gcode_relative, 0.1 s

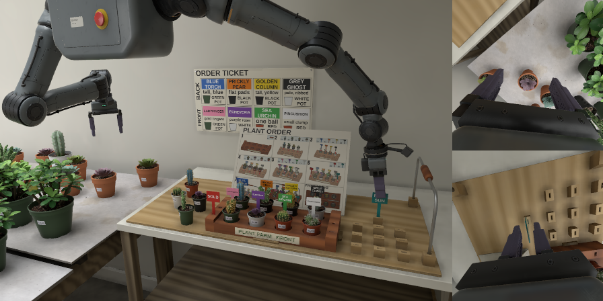R 420 -655 119, 3 -17 -99, -98 -17 0, 26. L 213 347 272, 0 0 -100, -82 58 0, 94. Base. Camera -712 -786 567, 82 51 -27, 52 -85 -3

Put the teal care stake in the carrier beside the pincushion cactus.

T1 G91 G1 X0.0 Y0.0 Z0.0 A0.0 B0.0 C0.0 S0.2
